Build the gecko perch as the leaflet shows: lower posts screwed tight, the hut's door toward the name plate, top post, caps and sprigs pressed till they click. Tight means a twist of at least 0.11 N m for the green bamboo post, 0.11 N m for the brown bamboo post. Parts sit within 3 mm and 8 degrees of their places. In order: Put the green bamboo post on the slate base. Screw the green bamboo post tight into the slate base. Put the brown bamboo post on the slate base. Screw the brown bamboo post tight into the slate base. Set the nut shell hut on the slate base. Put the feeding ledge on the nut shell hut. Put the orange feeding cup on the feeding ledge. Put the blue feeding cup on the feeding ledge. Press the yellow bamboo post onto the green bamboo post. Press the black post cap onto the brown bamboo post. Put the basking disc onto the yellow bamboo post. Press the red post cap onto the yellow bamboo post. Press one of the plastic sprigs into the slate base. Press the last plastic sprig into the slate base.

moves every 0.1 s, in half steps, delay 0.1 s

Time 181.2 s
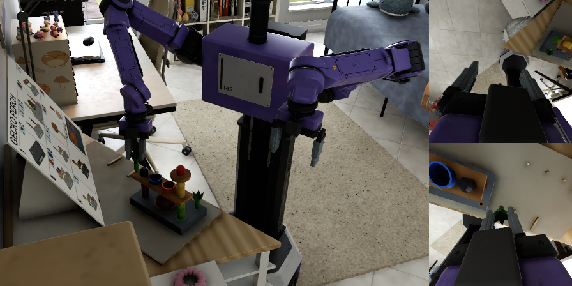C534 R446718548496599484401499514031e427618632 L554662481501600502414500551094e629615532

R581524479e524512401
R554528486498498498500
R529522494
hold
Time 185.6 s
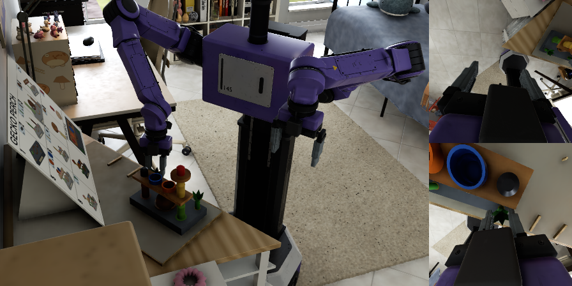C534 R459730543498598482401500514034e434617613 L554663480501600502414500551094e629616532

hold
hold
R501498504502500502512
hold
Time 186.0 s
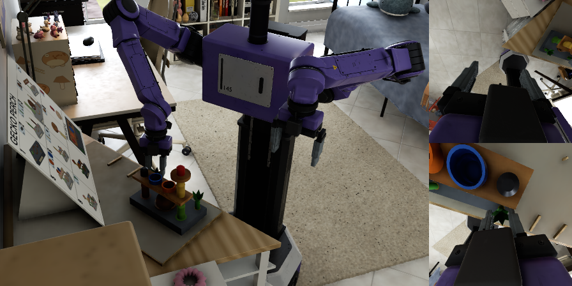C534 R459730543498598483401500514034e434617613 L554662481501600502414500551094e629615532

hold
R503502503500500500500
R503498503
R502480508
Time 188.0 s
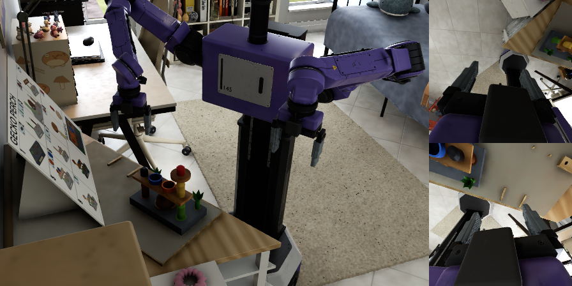C534 R439701563499600500401499513093e429616648 L554662481501600502414500551094e629615532

R498500509
hold
R497500507
hold
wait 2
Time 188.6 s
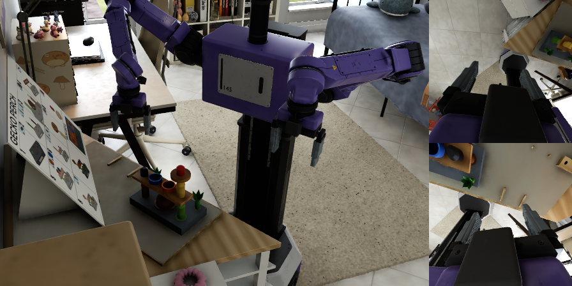C534 R439701563499600500401499513093e428616648 L554662481501600502414500551094e629615532

hold
hold
hold
hold
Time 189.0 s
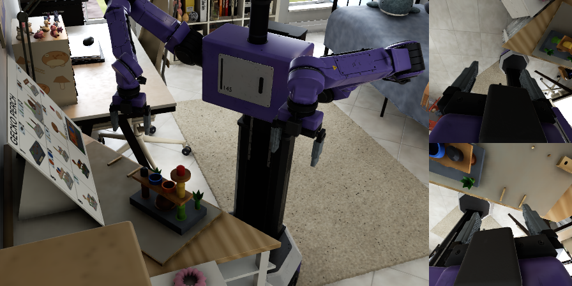C534 R439701563499600500401499513093e428616648 L554662481501600502414500551094e629615532

hold
hold
hold
hold
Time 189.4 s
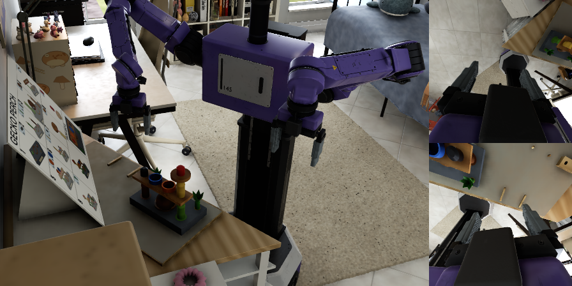C534 R439701563499600500401499513093e428616648 L554662481501600502414500551094e629615532

done
